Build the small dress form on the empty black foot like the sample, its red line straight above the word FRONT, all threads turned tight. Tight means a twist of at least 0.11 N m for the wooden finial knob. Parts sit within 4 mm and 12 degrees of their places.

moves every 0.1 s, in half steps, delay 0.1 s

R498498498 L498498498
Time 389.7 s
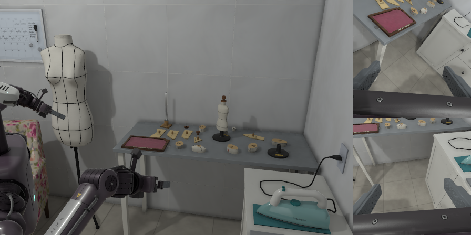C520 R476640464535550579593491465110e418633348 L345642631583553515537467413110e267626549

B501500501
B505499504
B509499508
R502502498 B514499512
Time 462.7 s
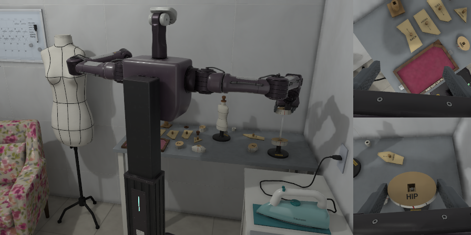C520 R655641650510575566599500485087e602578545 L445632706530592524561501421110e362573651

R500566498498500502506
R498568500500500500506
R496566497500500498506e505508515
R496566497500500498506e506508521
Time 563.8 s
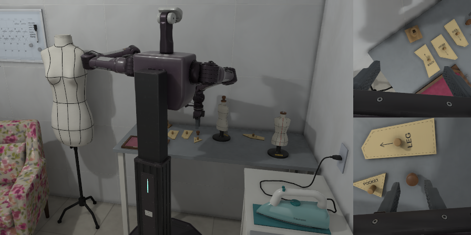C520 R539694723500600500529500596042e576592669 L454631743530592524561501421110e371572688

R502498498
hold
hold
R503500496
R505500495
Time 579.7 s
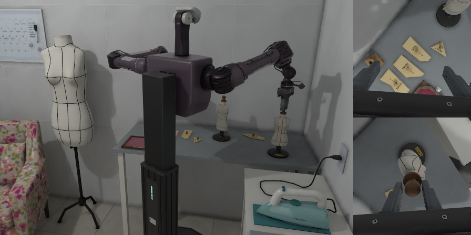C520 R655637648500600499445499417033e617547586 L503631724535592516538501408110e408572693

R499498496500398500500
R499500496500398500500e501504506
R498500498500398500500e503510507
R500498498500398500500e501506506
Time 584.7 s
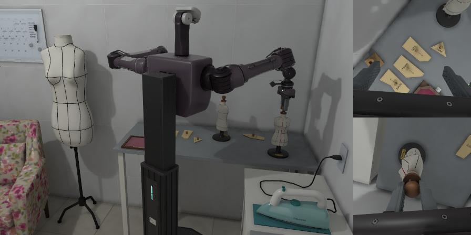C520 R655637648500600500490500599024e620554584 L503631724535592516538501408110e409572693

hold
R498500498500500500510
R498500498500500500509
hold
hold
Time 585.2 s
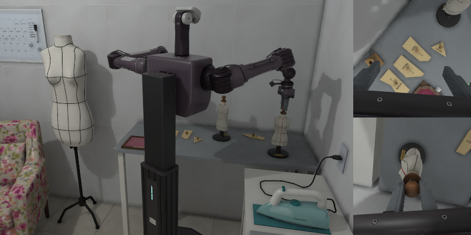C520 R655637648500600500490500600027e620554584 L503631724535592516538501408110e408572693

hold
hold
R499498496500496500500
R499498496500468500500
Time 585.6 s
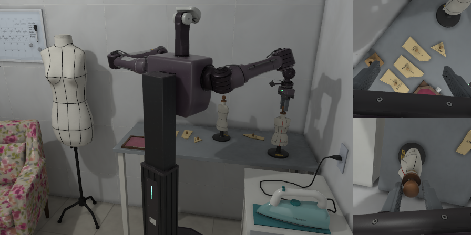C520 R655637648500600500489500599033e620554584 L503631724535592516538501408110e408572693

R498498498500436500500
R498500498502414500500e494486509
R500500498502402500500
R498498498500396500500
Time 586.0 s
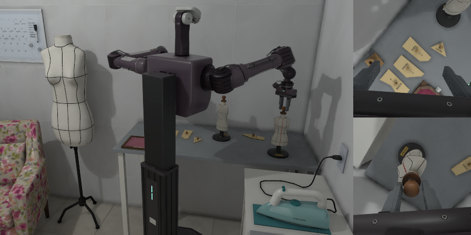C520 R655637648500600500442500581033e620553584 L503631724535592516538501408110e408572692

R498498498500396500500
R498498498500396500500e490482512
R499498496500396500500
R499498496500396500500e494494509
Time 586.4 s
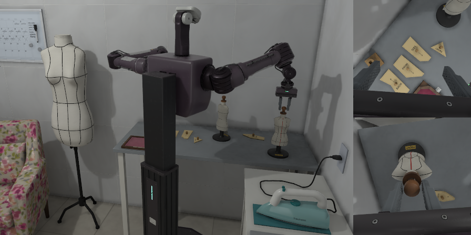C520 R655637648499600500400499505033e618548586 L503631724535592516538501408110e408572693

R498500498500396498500e501506506
R498500498500396500500
R499500496500398500500e499502508
R500498498502398500500e501506504
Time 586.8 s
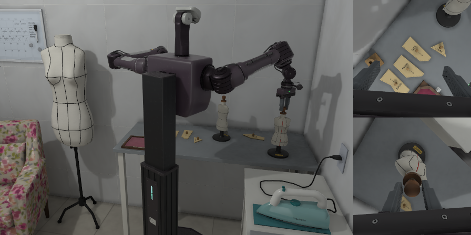C520 R655637648500600500427500432033e617548586 L503631724535592516538501408110e408572693

R499500496500396500500
R499498496500396500500e498500510
R498498498500396500500
R498500498500398500500e499504508
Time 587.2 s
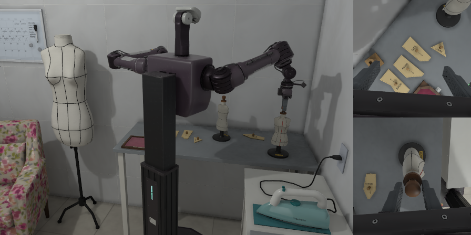C520 R655637648500600499498499400033e617547586 L503631724535592516538501408110e408572692

R498498498500396500500
R501500496500396500500e500506508
R498498498500396500500e504510503
R499500496500398500500
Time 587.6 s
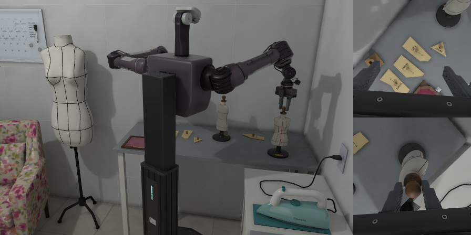C520 R655637648500600499562499422033e617547586 L503631724535592516538501408110e408572693

R499498496500398500500e499502506
R498498498502396500500e501506504
R500500498500398500500e499504506
R501498496500408500500
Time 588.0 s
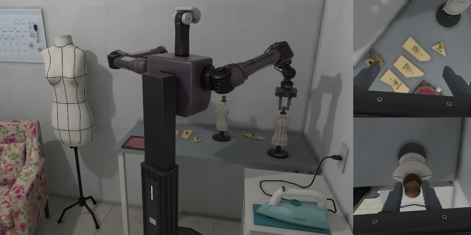C520 R655637648500600499600500499033e617548586 L503631724535592516538501408110e408572692

R498498498500422500500e501504506
R498498498500454500500
hold
hold
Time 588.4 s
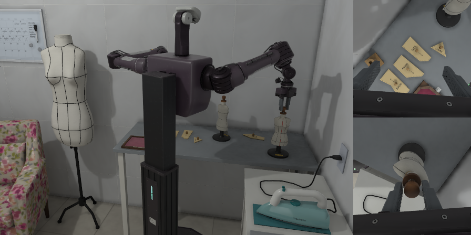C520 R655637648500600499593500536033e618548586 L503631724535592516538501408110e408572693

R498500498500500500485
hold
hold
R499498496
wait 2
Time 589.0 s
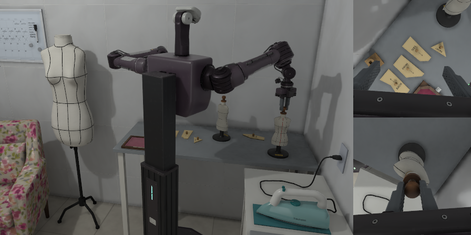C520 R655637648500600499593500536024e618548586 L503631724535592516538501408110e408572692

R498498498500506500500
R498498498500534500493
R498498498500564500504
R498498498500586500500
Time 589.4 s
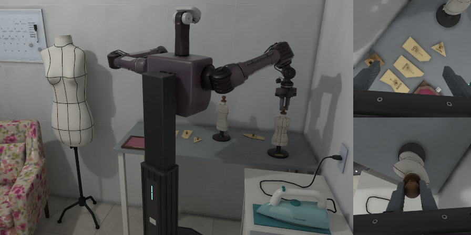C520 R655637648500600499598500518024e618549585 L503631724535592516538501408110e408572692

R499498496502598500500
R499498496502602500500
R498498498500604500500e502516509
R498498498500604500500e498504510
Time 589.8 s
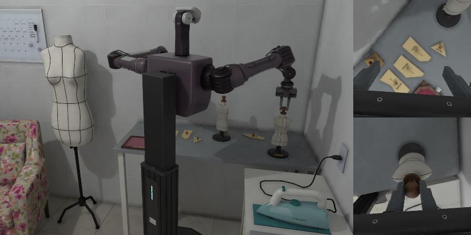C520 R655637648500600499584500447024e620553585 L503631724535592516538501408110e408572692

R496498497500604500500
R496498497500604500500e499502506
R498498498502604500500
R498498498502604500500e499500508
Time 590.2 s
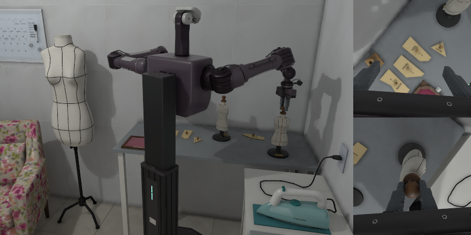C520 R655637648500600499521499402024e620554584 L503631724535592516538501408110e408572692

R498498498500604500500
R498498498500604500500e498500510
R498498498502604500500
R498498498500604498500e497496504
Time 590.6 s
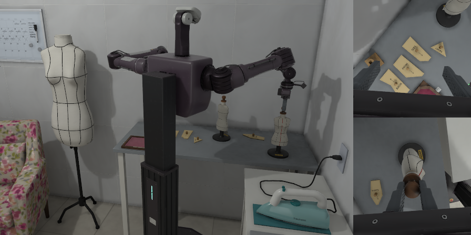C520 R655637648499600499452499412024e620553585 L503631724535592516538501408110e408572693

R498498498500604498500
R498498498500604500500e499502506
R500498498502604500500e499500506
R500498498502604500500e499498508
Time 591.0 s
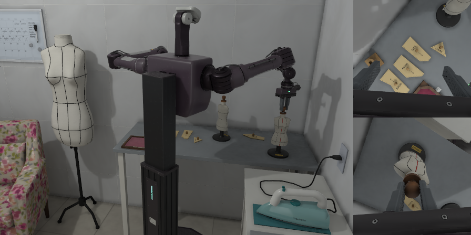C520 R655637648500600500402500482024e620553584 L503631724535592516538501408110e408572693

R498498498500604500500
R498498498500604498500e501504506
R499498496500604500500e499500506
R498498498500604500500e497498507
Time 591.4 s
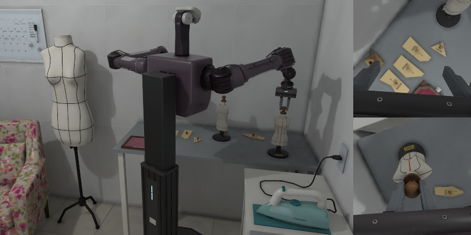C520 R655637648500600500419500558024e620553584 L503631724535592516538501408110e408572692

R498498498500602500500
R498498498500592500500e501508506
R499498496500578500500
R498498498500546500500
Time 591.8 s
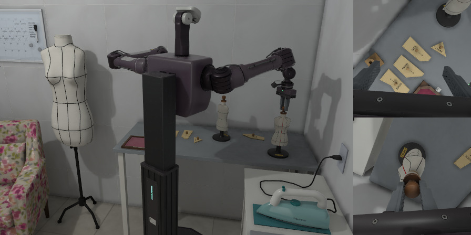C520 R655637648500600500478500598024e620554584 L503631724535592516538501408110e408572692

hold
hold
hold
hold
R497498495
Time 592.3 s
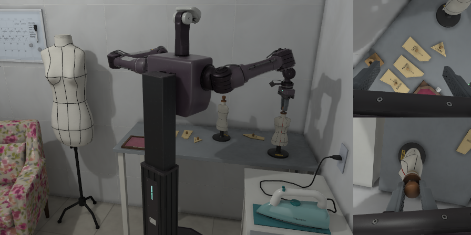C520 R655637648500600500491500600024e620555584 L503631724535592516538501408110e408572692

hold
R497498495
hold
hold
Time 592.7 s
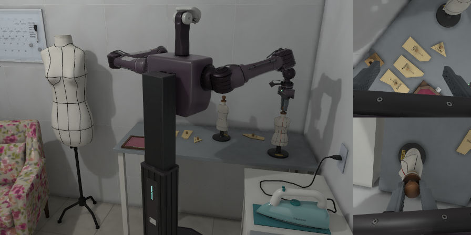C520 R655637648500600500491500600024e621555583 L503631724535592516538501408110e408572692

R498498498500500500510
R498498498500500500509
hold
hold
R498498498500496500500
